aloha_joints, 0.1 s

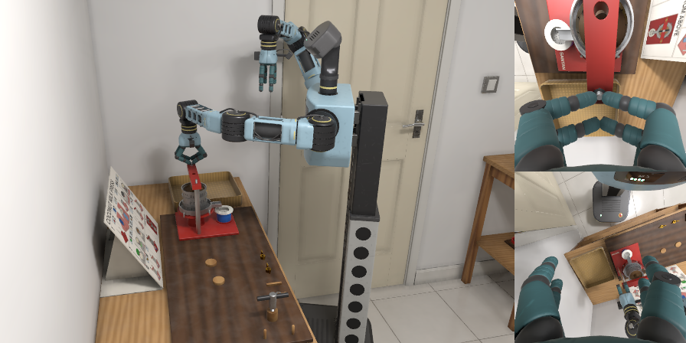R joints 152 43 -98 113 -35 104 163, 281 -132 526, 0 0 -100, 0 100 0, 112, tips 19 -66 131, 19 66 131, -19 66 131, -19 -66 131. L joints 91 1 -95 51 -86 87 71, 564 -5 230, 0 0 -100, 94 35 0, 5, tips 19 9 110, 19 -11 110, -19 -7 108, -19 7 108. Torso joints 775. Base. Camera 87 1698 967, 11 -91 -40, -99 -13 1
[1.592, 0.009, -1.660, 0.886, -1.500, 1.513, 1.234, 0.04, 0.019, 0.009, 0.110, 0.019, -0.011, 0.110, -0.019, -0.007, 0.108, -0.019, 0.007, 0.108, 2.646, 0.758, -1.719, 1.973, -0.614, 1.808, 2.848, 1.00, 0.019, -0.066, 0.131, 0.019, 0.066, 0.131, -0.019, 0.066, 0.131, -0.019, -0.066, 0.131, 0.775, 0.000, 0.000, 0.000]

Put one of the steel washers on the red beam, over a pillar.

[1.591, 0.011, -1.660, 0.888, -1.501, 1.512, 1.234, 0.06, 0.019, 0.011, 0.110, 0.019, -0.014, 0.110, -0.019, -0.009, 0.108, -0.019, 0.009, 0.108, 2.646, 0.757, -1.719, 1.973, -0.614, 1.808, 2.848, 1.00, 0.019, -0.066, 0.131, 0.019, 0.066, 0.131, -0.019, 0.066, 0.131, -0.019, -0.066, 0.131, 0.775, 0.000, 0.000, 0.000]
